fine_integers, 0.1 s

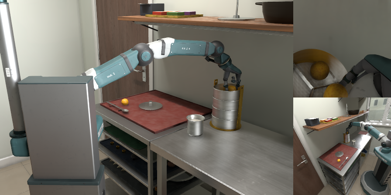R 347 -722 219, 1 -1 -100, 35 -94 1, 25, tips 15 19 124, 15 74 125, 6 44 63. Base. Camera -1042 -351 636, 95 4 -32, 4 -100 -2
34677,-72215,21858,30852,5508,83,2517,1533,1880,12448,1504,7351,12517,635,4444,6327,0,0,0

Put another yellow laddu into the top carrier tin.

34675,-72224,19594,30884,5532,71,1015,1610,2909,12321,1610,6376,12333,637,4451,6327,-1,-1,0
